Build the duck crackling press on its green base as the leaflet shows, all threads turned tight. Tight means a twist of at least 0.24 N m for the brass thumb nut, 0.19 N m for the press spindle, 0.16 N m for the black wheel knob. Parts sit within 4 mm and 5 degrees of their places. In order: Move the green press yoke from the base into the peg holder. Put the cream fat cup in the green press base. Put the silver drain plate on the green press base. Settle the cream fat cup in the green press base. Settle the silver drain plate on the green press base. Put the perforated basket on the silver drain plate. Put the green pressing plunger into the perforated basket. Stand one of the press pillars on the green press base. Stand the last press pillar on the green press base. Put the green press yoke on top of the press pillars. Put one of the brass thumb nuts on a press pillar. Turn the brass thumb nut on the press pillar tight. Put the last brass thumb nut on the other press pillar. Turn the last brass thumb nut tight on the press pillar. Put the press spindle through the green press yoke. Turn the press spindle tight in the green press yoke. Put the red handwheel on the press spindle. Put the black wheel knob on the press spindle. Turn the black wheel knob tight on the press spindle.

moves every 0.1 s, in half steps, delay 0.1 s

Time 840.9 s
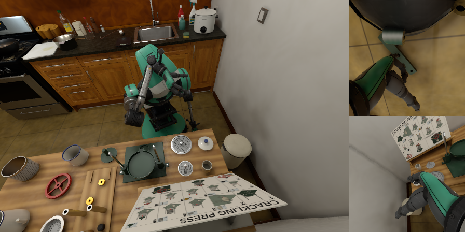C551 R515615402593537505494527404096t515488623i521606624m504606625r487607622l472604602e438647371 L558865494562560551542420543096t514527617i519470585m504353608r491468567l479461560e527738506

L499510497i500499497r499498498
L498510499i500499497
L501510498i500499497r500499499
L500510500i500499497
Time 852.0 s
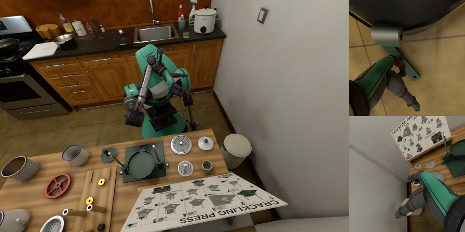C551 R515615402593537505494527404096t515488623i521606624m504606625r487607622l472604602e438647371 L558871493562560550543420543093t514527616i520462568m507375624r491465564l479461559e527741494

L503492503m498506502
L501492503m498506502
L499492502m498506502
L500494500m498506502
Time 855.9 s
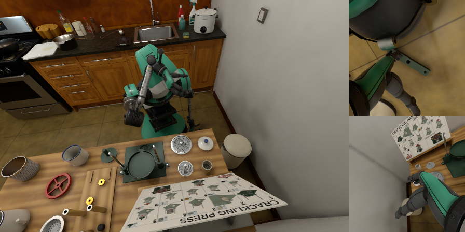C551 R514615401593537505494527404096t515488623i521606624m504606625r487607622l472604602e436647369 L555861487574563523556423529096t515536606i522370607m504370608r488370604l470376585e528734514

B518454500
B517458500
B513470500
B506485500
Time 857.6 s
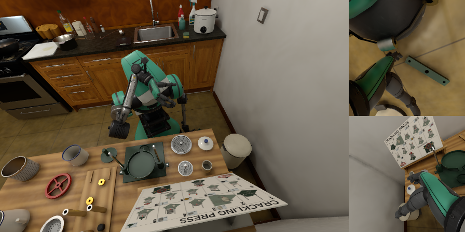C551 R497615383593537505494527404096t515488623i521606624m504606625r487607622l472604602e421647352 L539862470575562523556422529096t515536606i522370607m504369608r488370604l469375583e512735495

L498528499501500498500
L498528499
L500526500
L500522500
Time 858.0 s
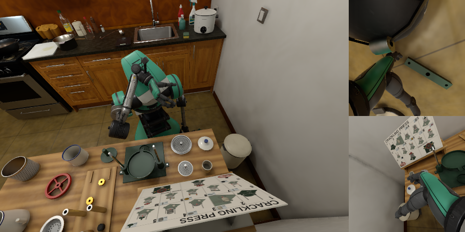C551 R497615383593537505494527404096t515488623i521606624m504606625r487607622l472604602e421647352 L538867469575562523555422528096t515536606i522370607m504369608r488370604l469375583e509739488

L498518499
L498516499
L500512500
L498508499
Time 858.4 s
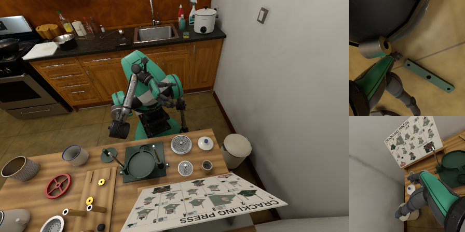C551 R497615383593537505494527404096t515488623i521606624m504606625r487607622l472604602e421647352 L538872469575562523555422528096t515536606i522370607m504369608r488370604l469375583e507741479

L499504502
L500502500
L500502500
hold
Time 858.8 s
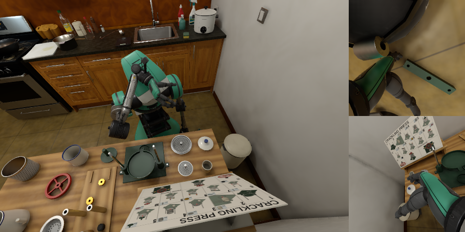C551 R497615383593537505494527404096t515488623i521606624m504606625r487607622l472604602e421647352 L538873469575562523556422528096t515536606i522370607m504369608r488370604l469375583e507741476

hold
hold
hold
B502506500
B505514500
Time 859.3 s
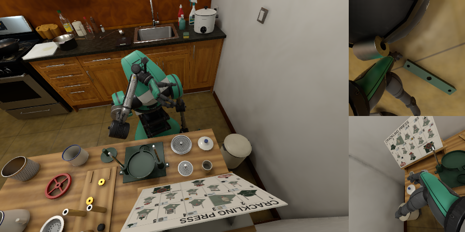C551 R497615383593537505494527404096t515488623i521606624m504606625r487607622l472604602e421647352 L538873469575562523556422529096t515536606i522370607m504369608r488370604l469375583e507742475

B506516500
B504510500
hold
B499500500
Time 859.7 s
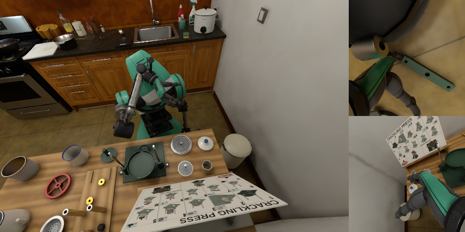C551 R504616383593537505494527404096t515488623i521606624m504606625r487607622l472604602e426648353 L543874470575562523556422529096t515536606i522370607m504369608r488370604l469375583e512742476

hold
B499501500
B498502500
hold
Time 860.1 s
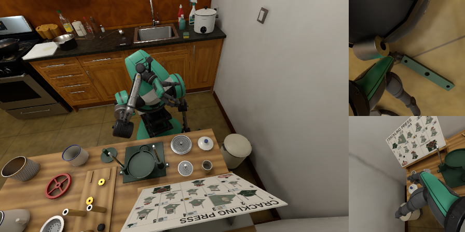C551 R503615384593537505494527404096t515488623i521606624m504606625r487607622l472604602e426647353 L543873470575562523556422529096t515536606i522370607m504369608r488370604l469375583e512741476

B498501500
B497502500
B496503500
B497502500
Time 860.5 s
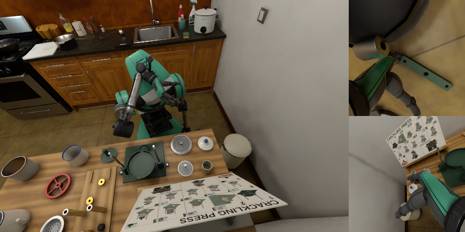C551 R503615385593537505494528404096t515488623i521606624m504606625r487607622l472604602e426647354 L543873471575562523556422528096t515536606i521370607m504369608r488370604l469375583e512742477

B497502500
L501498503501502498500 B496503500
Li501502501 B496503500
B496503500
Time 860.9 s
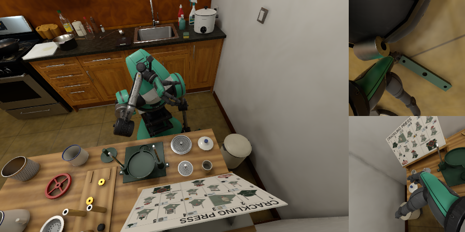C551 R503616386593537505494528404096t515488623i521606624m504606625r487607622l472604602e427648356 L544873473575562523555422528096t515536606i520369606m504369608r488370604l469375583e513742479

B496503500
Li501503502 B495503500
B495503500
B495504500
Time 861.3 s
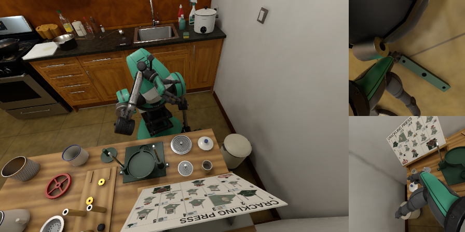C551 R504615389593537505494527404096t515488623i521606624m504606625r487607622l472604602e427647358 L544873475576562522555422528096t515536606i521369606m504369608r488370604l469375583e513741481

Li501503503 B496504500
B496503500
Li501504503 B496503500
B495503500
